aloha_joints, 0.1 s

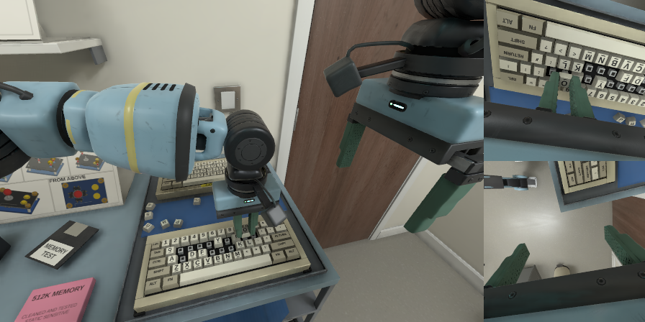R joints 154 42 -94 112 -55 99 -31, 389 -175 231, -1 0 -100, 97 22 0, 110. L joints 137 11 -104 98 110 -78 95, 445 -7 59, -1 0 -100, -22 97 0, 17. Torso joints 411. Camera 199 0 400, 82 0 -57, 0 -100 0
[2.393, 0.198, -1.816, 1.706, 1.916, -1.365, 1.653, 0.15, 2.695, 0.735, -1.636, 1.955, -0.960, 1.737, -0.540, 1.00, 0.411]

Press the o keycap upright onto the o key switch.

[2.388, 0.201, -1.819, 1.710, 1.910, -1.361, 1.653, 0.09, 2.694, 0.734, -1.636, 1.955, -0.960, 1.736, -0.540, 1.00, 0.411]
